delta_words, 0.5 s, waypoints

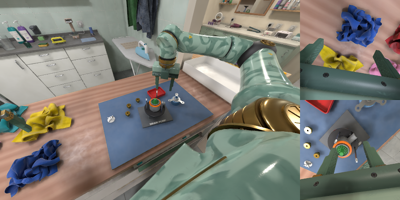R 70 315 395, 1 100 1, 97 -1 -23, 56. L -461 309 128, 0 100 0, -77 0 -64, 110. Base. Head -40 46. Camera 515, 0 72 70, 100 0 0

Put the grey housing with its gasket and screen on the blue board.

R left 42 down 11 near 28 tipaway 0 L right 0 tipaway 0
